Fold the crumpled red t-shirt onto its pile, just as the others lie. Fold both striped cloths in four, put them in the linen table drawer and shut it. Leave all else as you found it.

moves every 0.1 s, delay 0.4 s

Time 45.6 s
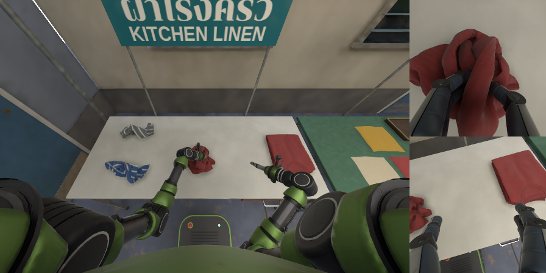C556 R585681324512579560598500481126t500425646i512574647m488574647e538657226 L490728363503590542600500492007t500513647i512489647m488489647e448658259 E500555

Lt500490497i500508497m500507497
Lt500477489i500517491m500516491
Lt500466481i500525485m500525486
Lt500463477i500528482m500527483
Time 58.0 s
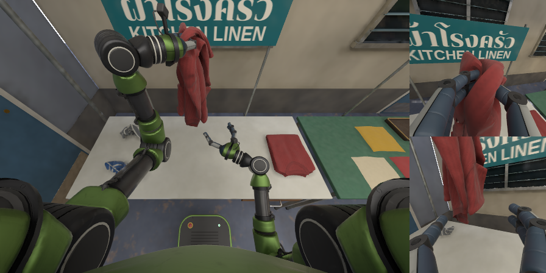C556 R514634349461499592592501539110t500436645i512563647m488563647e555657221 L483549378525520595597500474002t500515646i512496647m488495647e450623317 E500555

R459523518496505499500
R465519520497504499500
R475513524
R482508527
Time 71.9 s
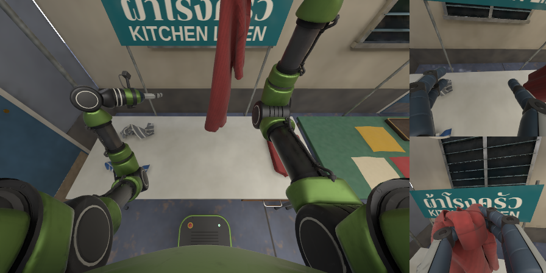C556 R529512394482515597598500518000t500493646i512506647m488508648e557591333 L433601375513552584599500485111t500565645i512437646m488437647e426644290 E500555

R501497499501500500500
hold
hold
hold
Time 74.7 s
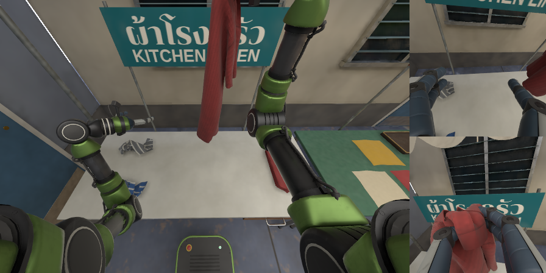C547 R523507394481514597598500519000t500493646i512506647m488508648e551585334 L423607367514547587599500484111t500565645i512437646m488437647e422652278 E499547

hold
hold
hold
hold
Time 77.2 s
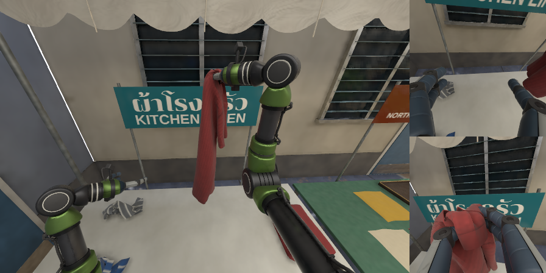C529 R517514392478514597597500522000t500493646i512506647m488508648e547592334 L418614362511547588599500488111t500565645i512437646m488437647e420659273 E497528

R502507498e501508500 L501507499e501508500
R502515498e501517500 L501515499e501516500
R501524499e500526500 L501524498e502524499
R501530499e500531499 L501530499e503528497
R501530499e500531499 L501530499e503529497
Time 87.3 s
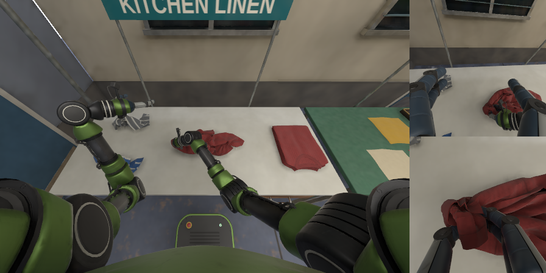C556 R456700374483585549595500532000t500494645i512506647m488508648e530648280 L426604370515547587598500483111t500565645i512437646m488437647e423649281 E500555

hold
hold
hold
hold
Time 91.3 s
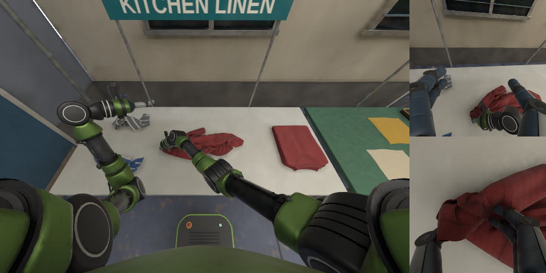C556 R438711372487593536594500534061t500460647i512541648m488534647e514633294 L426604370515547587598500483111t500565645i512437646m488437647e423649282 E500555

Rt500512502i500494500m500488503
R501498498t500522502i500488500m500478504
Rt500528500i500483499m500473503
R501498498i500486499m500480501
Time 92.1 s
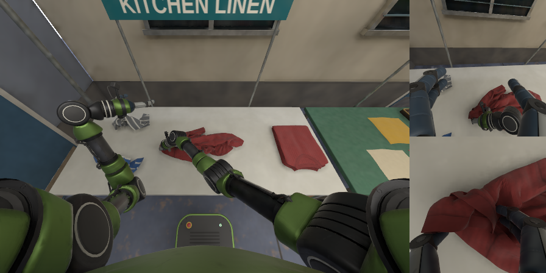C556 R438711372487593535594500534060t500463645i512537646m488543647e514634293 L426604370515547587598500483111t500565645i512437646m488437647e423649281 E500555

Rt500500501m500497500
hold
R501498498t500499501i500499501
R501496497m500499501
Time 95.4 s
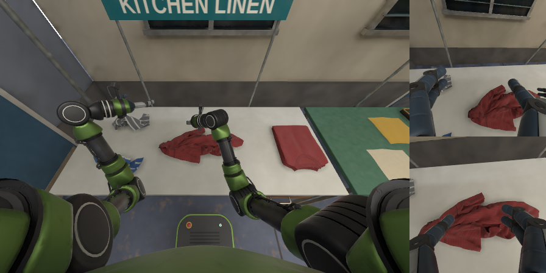C556 R494650377499580560600500502084t500449645i512550647m488550647e541652276 L425604370515547587598500483111t500565645i512437646m488437647e423649281 E500555

hold
hold
L502504498
L504511498498499500500
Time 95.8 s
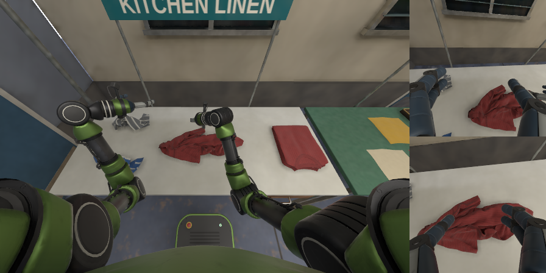C556 R498648378500579561600500500084t500449645i512550647m488550647e542652277 L426604370515547587598500483111t500565645i512437646m488437647e423649281 E500555

L506523497496499501500
L509534497494499501500
L511546496492498501500
L513554496491498501500
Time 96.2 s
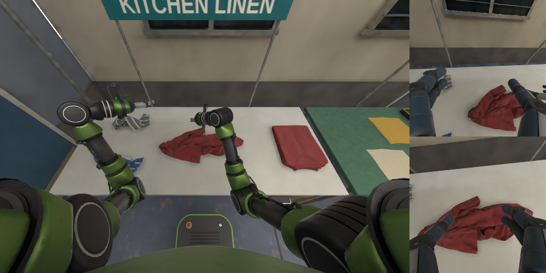C556 R498648378500579562600500500084t500449645i512550647m488550647e542652277 L426605370515547587598500483111t500565645i512437646m488437647e423649281 E500555

L514559495490498502500
L515561495490498502500
L515563495489498502500
L515563494489498501500
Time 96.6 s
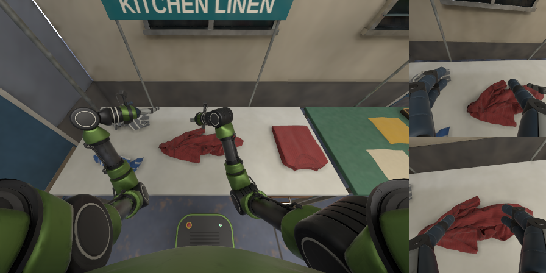C556 R498648378500579562600500500084t500449645i512550647m488550647e542652277 L428616369514553584599500484111t500565645i512437646m488437647e427652276 E500555

L515563495489498501500
L515563494489497501500
L515563495489498502500
L514562495489498502500
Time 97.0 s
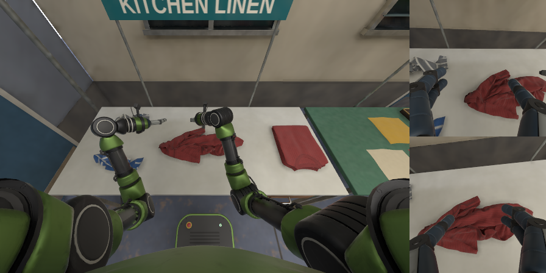C556 R498648378500579562600500500084t500449645i512550647m488550647e541652277 L432636368511562577599500486111t500565645i512437646m488437647e434656267 E500555

L513557495490498502500
L512551495492498501500
L509539496494498501500
L507528497495499501500
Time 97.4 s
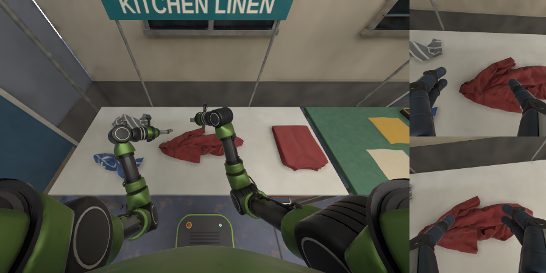C556 R498648378500579562600500500084t500449645i512550647m488550647e541652277 L437656367508571570599500489111t500565645i512437646m488437647e439658259 E500555

L504516498
hold
hold
hold
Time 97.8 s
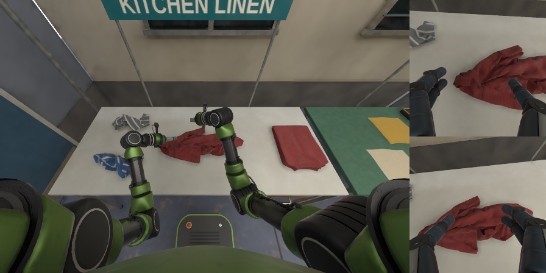C556 R498648378500579562600500500084t500449645i512550647m488550647e541652277 L440672366505577563600500491111t500565645i512437646m488437647e441659254 E500555

hold
hold
B500505497
B501515491
B503527484
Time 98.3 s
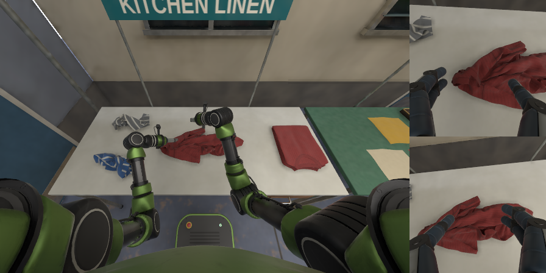C556 R498648378500579562600500500084t500449645i512550647m488550647e541652277 L440675366505579561600500491111t500565645i512437646m488437647e441659254 E500555

B504537479
B504545474
B505553469
B506558466
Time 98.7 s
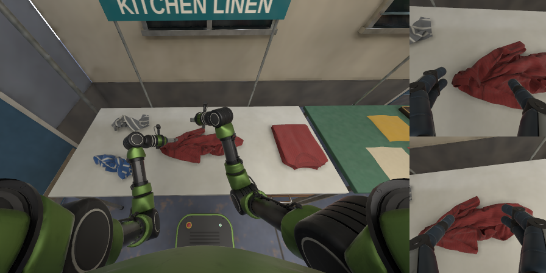C556 R497648378500579562600501500084t500449645i512550647m488550647e540652277 L439675366504579561600501491111t500565645i512437646m488437647e440659253 E500555

B507562464
B507563462
B507564462
B507561464
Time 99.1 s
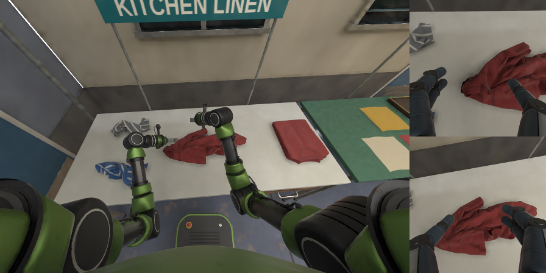C556 R498648378500579562600500500084t500449645i512550647m488550647e544652278 L440675366505579561600501491111t500565645i512437646m488437647e444659253 E500555

B506557467
B505551470
B504544474
B503535479
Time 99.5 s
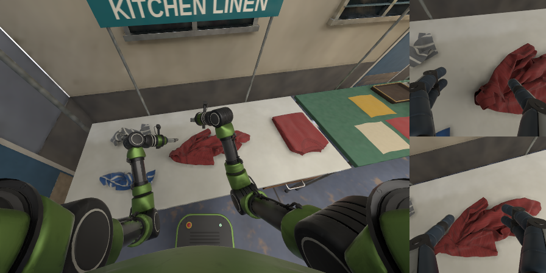C556 R498648378500579562600500500084t500449645i512550647m488550647e544652277 L440675366505579561600500491111t500565645i512437646m488437647e444659253 E500555

B502525485
B501514492
hold
hold
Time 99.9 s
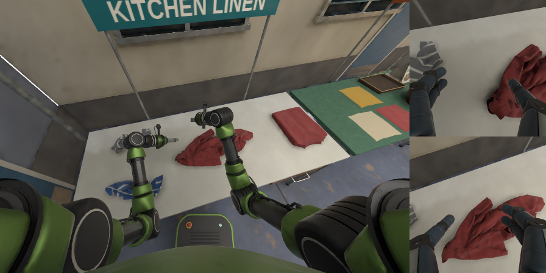C556 R499648378500579562600500500084t500449645i512550647m488550647e544652277 L441675366505579561600500491111t500565645i512437646m488437647e444659253 E500555

hold
hold
hold
R498502497499501500500t500504500i500497500m500497500 L501501500499500500500t500496500i500504500m500503500
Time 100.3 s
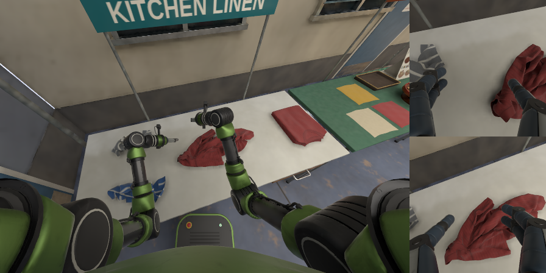C556 R499648378500579562600500500084t500449645i512550647m488550647e543652277 L441675365505579561600500491111t500565645i512437646m488437647e442659253 E500555

R499506495497503501500t500512500i500488500m500489500 L505501502498501500500t500488500i500512500m500512500
R499512490495505502500t500513500m500488500 L511503504497502500500t500488500i500513500m500512500
R498517486492507503500t500512500i500488500m500488500 L515504507495503500500t500488500i500513500m500512500
R496523481490510504500t500502500i500498500m500498500 L520507509494503500500t500488500i500513500m500512500
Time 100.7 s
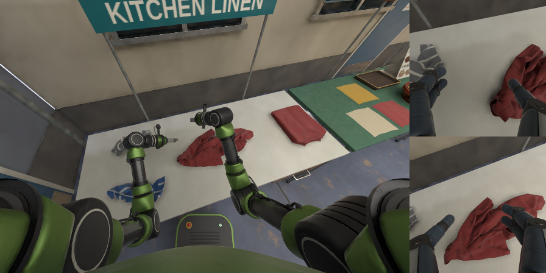C556 R498648378500579562600500500084t500449645i512550647m488550647e541652277 L440675366505579561600500491111t500564645i512437646m488437647e441659254 E500555

R494528478488512505500t500509499i500493499m500493499 L522509511492504500500t500488500i500513500m500512500
R493532476487513505500t500503500i500497500m500496500 L525510513491505501500t500488500i500512500m500512500
R493533476486514505500t500504500i500495500m500495500 L526511513491505501500t500488500i500511500m500512500
R493534475486514505500t500507499i500494499m500495499 L527512513491505501500t500495500i500503500m500503500
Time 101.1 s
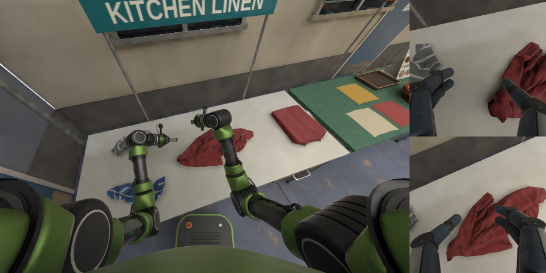C556 R497652375502582557600502494058t500463645i512537647m488537647e541653276 L443677367506581558599500489082t500550645i512452646m488451647e441659256 E500555

R493534475486514505500t500519495i500486497m500486497 L527513513491505501500t500485497i500512498m500512498
R492534474487514505500t500503500i500498500m500497500 L527514514491505501500t500497500i500502500m500502500
R493535474487515505500t500493502i500503501m500503501 L527514514490505502500t500487497i500510498m500511498
R493536473487515505500 L528515514490506502500t500504501i500498501m500499501
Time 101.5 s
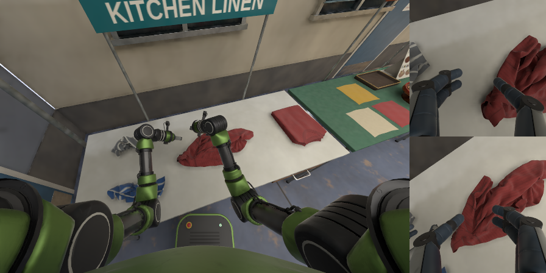C556 R495662368504590544598505479049t500467645i512533646m488533647e542654271 L451680371508586550599500484053t500535646i512466646m488465647e441657263 E500555

R493536473488515505500 L529517514490506502500
R493537472488515505500 L529518514490506502500
R492537472488515504500 L529519515491506503500
R492538472488516504500 L529520515491506503500
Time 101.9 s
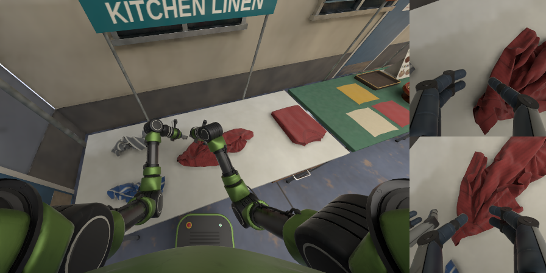C556 R493673360505595529593506463040t500471645i512529646m488529646e542656267 L459685376509591540598499479035t500525644i512473645m488473646e442655272 E500555

R492538472488516504500 L530521515491506503500
R493536474489515504500 L528520514491505503500
R494532476491513504500 L525518512492505503500
R495524481493510503500 L520514509494504503500
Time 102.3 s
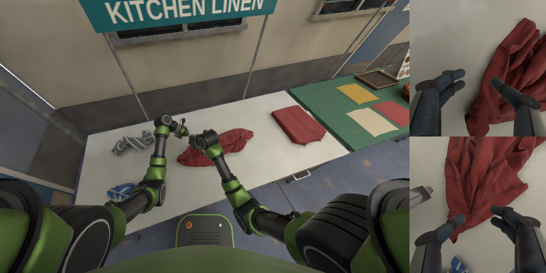C556 R490685351504599515585505448046t500468646i512531646m488531646e544657262 L468692380509595529596499473045t500532645i512470646m488470647e444651282 E500555

R497518486495507502500 L514510506496503502500
R498510492 L509505503
hold
L501500499499500500500
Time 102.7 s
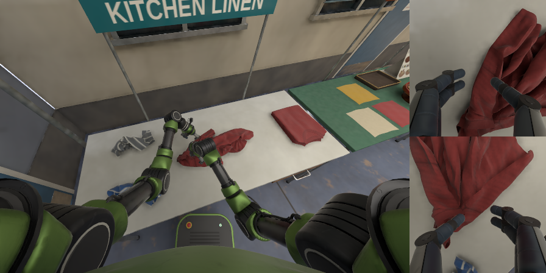C556 R488696343501600503575501434046t500468646i512531646m488531646e545658258 L477698385507598519595500467045t500532645i512469646m488470647e448646292 E500555

hold
L500499499
R500499499
L500500500
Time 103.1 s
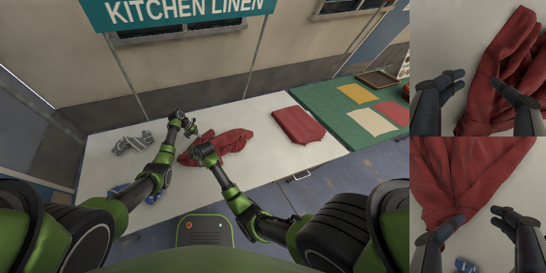C556 R487700340500600500572500431046t500468646i512531646m488531646e546658256 L480700386506598517594500466045t500532645i512469646m488470647e450642297 E500555

R500502498 L501502500
R500506498 L501506500
R500514497 L501513501
R500520496 L502519502
R500527495 L502526503
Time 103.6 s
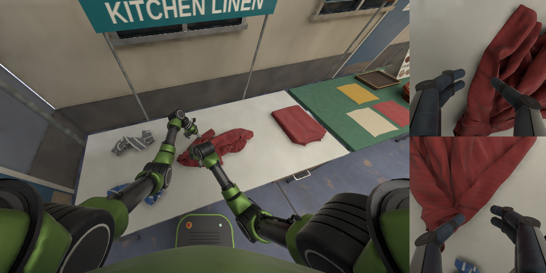C556 R487700340500600500572500431046t500468646i512531646m488531646e546658256 L480700386506599516594500466045t500532645i512469646m488470647e450642297 E500555

R500531494 L503530503
R500531494 L502531503
R500529495 L502528503
R500522496 L502521503
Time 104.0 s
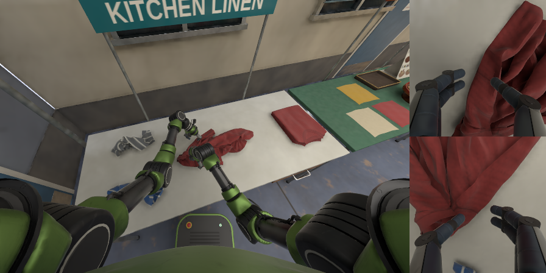C556 R487705340500600500572500431046t500468646i512531646m488531646e546658255 L480705387506599516594500466045t500532645i512469646m488470647e450641298 E500555

R500516496 L502516501
R501516496 Lm500499501
Lt500501501
L500515500
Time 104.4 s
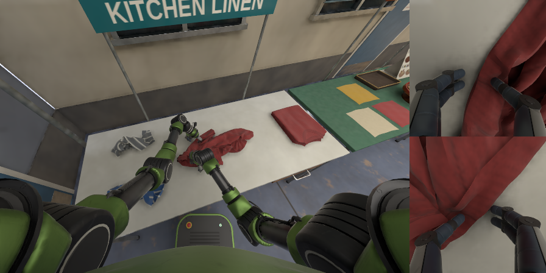C556 R486713339500600500572500431045t500469645i512531646m488531646e547659254 L481714389506599516594500466045t500532645i512469646m488470646e451639302 E500555

R501514497497500498500m500501501 Lt500502502m500500502
Ri500500501 Lt500503502m500500503
Rt500498502
Lt500503502
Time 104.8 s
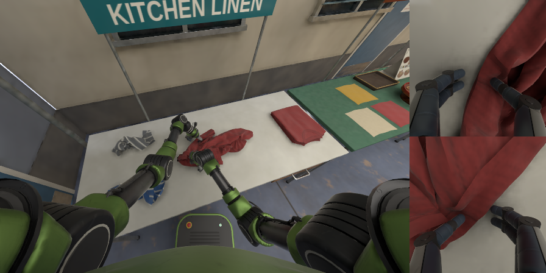C555 R486714341499600503572503431045t500469645i512531646m488531646e547659256 L481714391506599516594500466044t500530644i512469646m488469645e451637306 E500555

R501516497i500501501 L500517500t500503502
R501518497m500501501 L501518500m500499503
R501519497t500497502 L501520500t500504501
R501520497m500501502
R502521497i500501501 L500521500
Lm500499503
Rt500496502 Lt500505502
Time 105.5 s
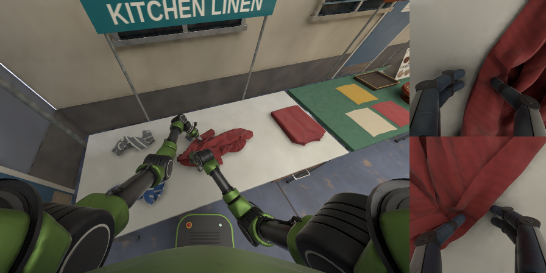C555 R486714341499600503572503430045t500469645i512531646m488531646e547659256 L481714391506599516594500466045t500531645i512469646m488469646e451637307 E500555

Lm500499504
hold
hold
R501519497 L501519500
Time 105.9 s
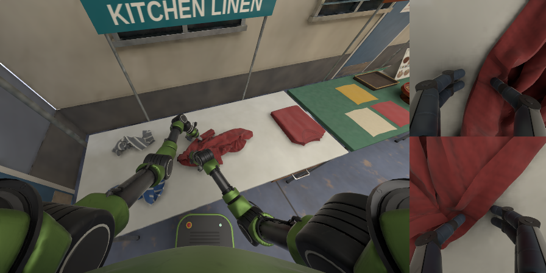C555 R486714342499600503572503430045t500469645i512531646m488531646e547659257 L481714392505599516594501466045t500531645i512469646m488469646e451636308 E500555

R501516497t500495502m500502502 L501517500m500497503
R501512497 L501513500
R501509497 L501509500
R501506497 L501506500m500496503
R501505497 L501505499
R501504498 L501505499t500504501
R501505498t500495501i500500499m500502500 Lm500495502
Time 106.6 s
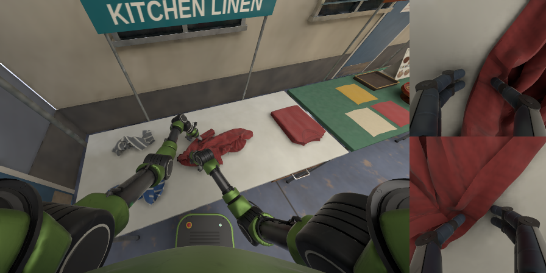C555 R486714341499600502572503430045t500469646i512531647m488530647e547659257 L480713391505599516594501466045t500532646i512469646m488470646e451637307 E500555

R501505498 Lt500502500
Rm500499499 Lm500495501
Rm500499499
Rm500499499 Lt500501499
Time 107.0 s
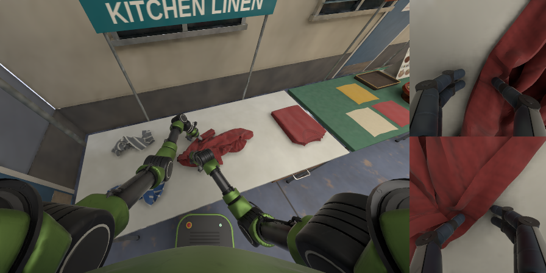C555 R486713339499600502572502430047t500468646i512531647m488531648e547659254 L481713390505599516594500466047t500534647i512469646m488470648e451638304 E500555

Rt500503500i500496500m500494499 Lt500495499i500504500m500505500
Rt500506499 Lt500494499i500505500m500507499
Ri500495500m500495500 Lt500495500i500505500
Rt500506500i500496500m500495500 Lt500495500i500505500
Ri500496500m500495500 Lt500495500i500505500
Rt500499500i500496500m500495500 Lt500495500i500505500m500505500
Ri500496500m500495500 Lt500495500i500505500m500505500
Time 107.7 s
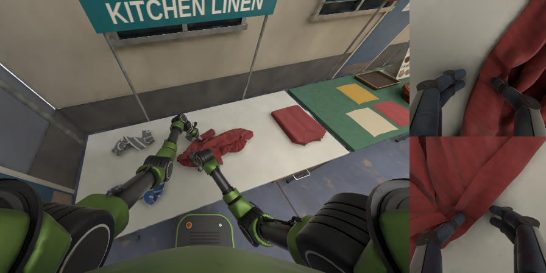C555 R486713339499600501572502430042t500469646i512529646m488527647e547659254 L481713390505599516594501466043t500531645i512472646m488470647e451638304 E500555

Ri500496500m500495500 Lt500495500i500505500m500505500
Ri500496500m500495500 L500504497t500495500i500505500m500505500
Ri500496500m500495500 Lt500495500i500505500m500505500
Ri500496500m500495500 Lt500496500i500505500m500501500
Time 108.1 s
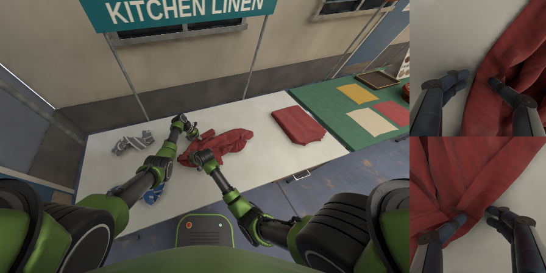C555 R486713339499600501572501430034t500472646i512524646m488522647e547659254 L481713390506599516594500466034t500526645i512478646m488473647e451638303 E500555

Rt500499501i500496500m500495500 Lt500496500i500505500
Ri500496500m500495500 Lt500496500i500505500m500499500
Ri500496500m500495500 Lt500496500i500505500
Ri500496500m500495500 Lt500496500i500505500
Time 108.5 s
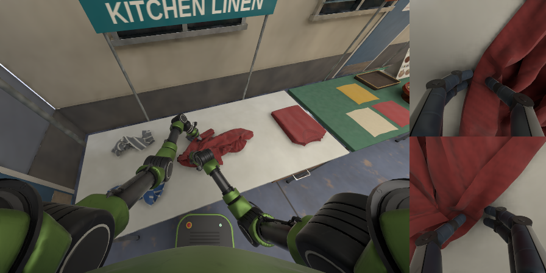C555 R486714339499600501572501431031t500470645i512520646m488516647e547659254 L481713390506599516594500466025t500521645i512484647m488475647e451638303 E500555

Ri500496500m500495500 Lt500496500i500505500
Ri500496500m500495500 Lt500496500i500505500
Ri500495500m500495500 Lt500496500i500506499
Ri500495500m500494500 Lt500496500i500506499
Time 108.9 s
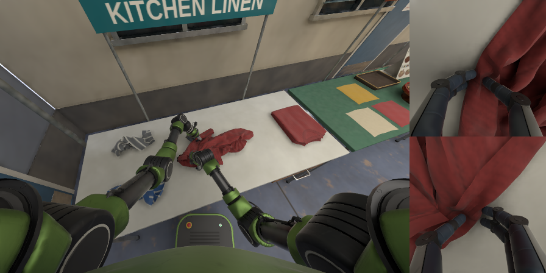C555 R486713339499600501572501431026t500470645i512515646m488510647e547659254 L481713390506598516594500466018t500517645i512489647m488474646e451638303 E500555

Ri500495500 Lt500496500i500506499
Ri500495500 Lt500495498i500504498m500504499
Ri500495500 L499504498500500500500t500483492i500514493m500515497
Ri500495500 Lt500473483i500522487m500524492
